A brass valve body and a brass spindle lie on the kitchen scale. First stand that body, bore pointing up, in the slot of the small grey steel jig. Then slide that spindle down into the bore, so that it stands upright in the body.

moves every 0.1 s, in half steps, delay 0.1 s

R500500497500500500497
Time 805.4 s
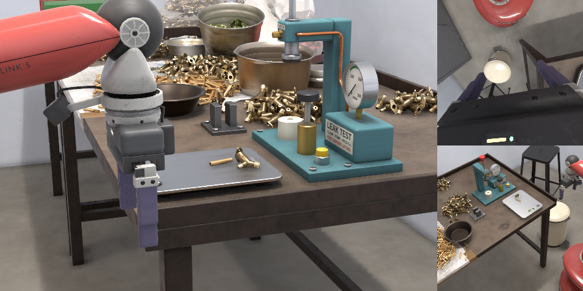C517 R473587456500600500471500596110e392552433

R508492515500502500500
R519480539501506502487
R530474564504518502500
R537478582505534503483
R536482593507548505500
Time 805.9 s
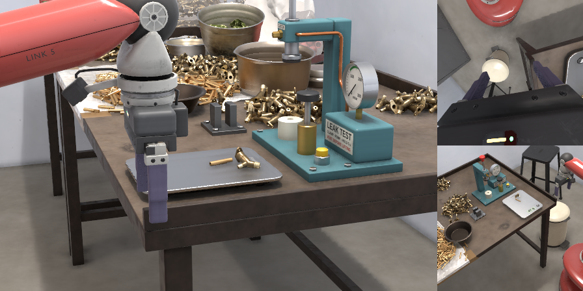C517 R478583469499600502484498599081e402551437

R532486597508554506478
R533488596509556508500
R536490596511558506480
R541494595510558505500
R540496598510558505490
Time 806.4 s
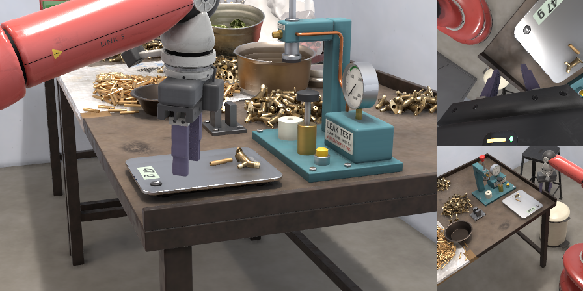C517 R487580493496599510530492595044e418552443

R540500598511558506500
R539500593511558506500
R541502592508556506500
R542506596508552506500
R538512592508540503500
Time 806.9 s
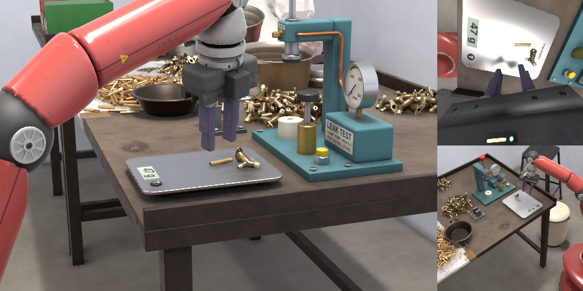C517 R499581522498598519577489562035e440561459

R531516574506524500500
R517512546503512500500
R506506519
hold
hold
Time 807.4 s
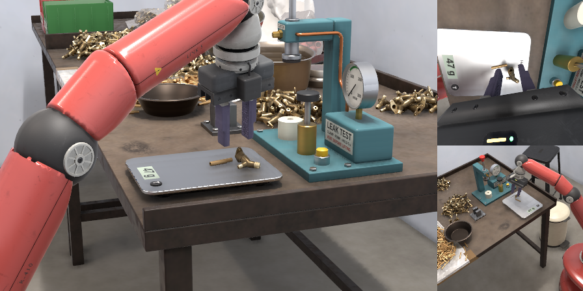C517 R504584533499598522584489552035e447566467

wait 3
R499498496
hold
hold
R499500498
R499508498
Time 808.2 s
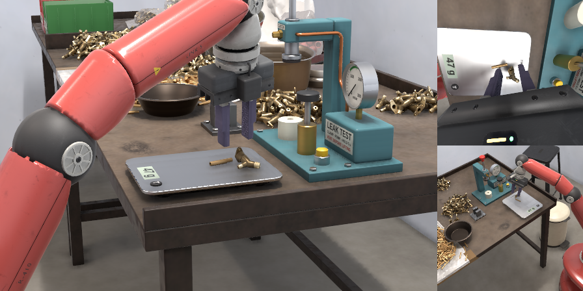C517 R504584533499598522584489553035e447566467

R502518499500500500495
R503522497
R503522497
R500516497500502500497
R500510497
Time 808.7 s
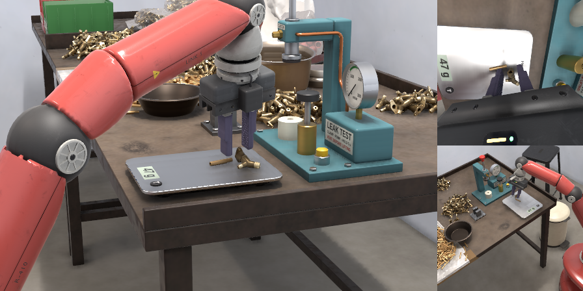C517 R504589533499598522584489553030e445565465

hold
hold
R497498497502500499473
hold
hold
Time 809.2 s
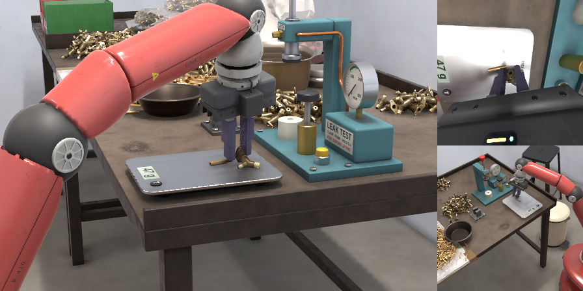C517 R504590533500598522585488552014e444564464

hold
hold
hold
R498480504500498500500
R498462510500494497500
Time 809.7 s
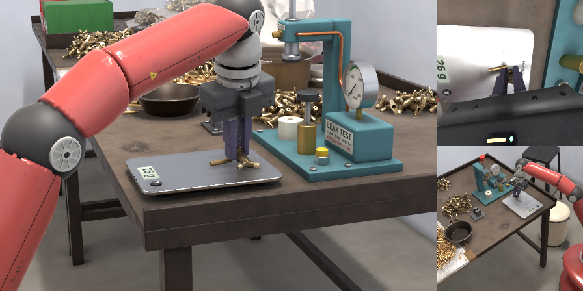C517 R504590533500598522585488552013e445565465

R496458522502480490500
R494462532504466480500
R495470534504454475500
R497478530502450472500
R497484524501450470500
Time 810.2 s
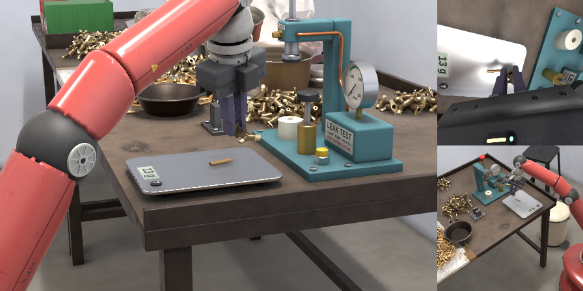C517 R504581540508596525564476573013e446567471

R499486523501450470500
R499488520498450470500
R500490521496450469500
R499490523495450467500
R500490521494450468500
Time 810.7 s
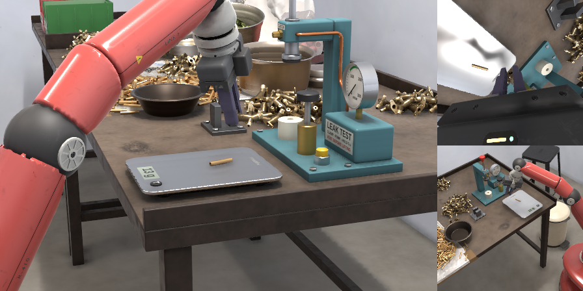C517 R504578547522593530516466593013e442565470

R499492520492452467500
R499492520491452465500
R499490520489452467500
R500490521487454467500
R499490520485456465500
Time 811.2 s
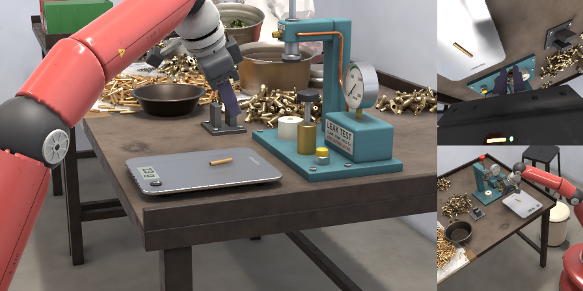C517 R504576553535587534464478591013e438562468

R497488521485456465500
R497490521485456465500
R497490521482456465500
R499490520481458463500
R499490520478458463500
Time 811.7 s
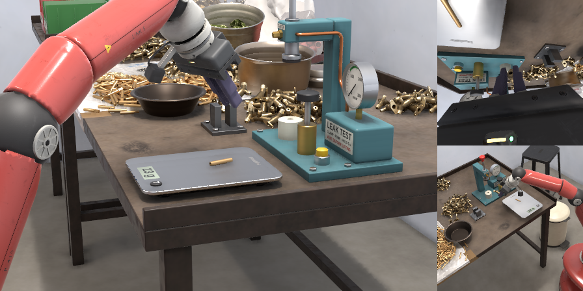C517 R504574559547580538428509569013e434561467

R499490520478460463500
R499490523477462462500
R500490524475462463500
R499490523474464461500
R500492521474464461500
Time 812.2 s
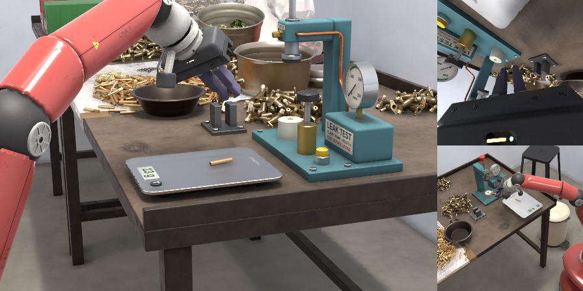C517 R504572566558570541419548534013e433561468

R497492521471466461500
R499492520470468463500
R496494520470468463500
R499494520469468461500
R499494520467470460500
